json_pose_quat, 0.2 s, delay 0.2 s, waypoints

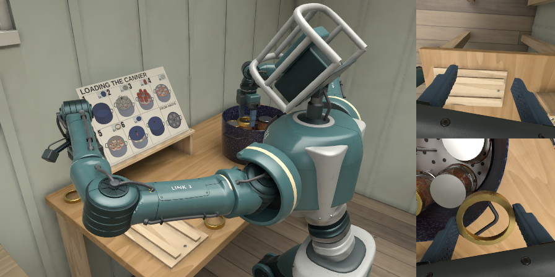R 419 -313 222, -1 1 -100, -90 43 2, 72. L 439 398 261, 0 0 -100, 99 -17 0, 74. Base. Camera -247 755 765, 56 -69 -45, -77 -64 1
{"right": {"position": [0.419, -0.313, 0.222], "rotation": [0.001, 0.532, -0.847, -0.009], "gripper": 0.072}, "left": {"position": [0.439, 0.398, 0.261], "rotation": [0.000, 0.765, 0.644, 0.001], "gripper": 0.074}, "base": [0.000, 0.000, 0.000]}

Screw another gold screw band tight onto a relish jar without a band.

{"right": {"position": [0.511, -0.457, 0.222], "rotation": [0.004, 0.863, -0.505, -0.004], "gripper": 0.062}, "base": [0.000, -0.001, 0.000]}
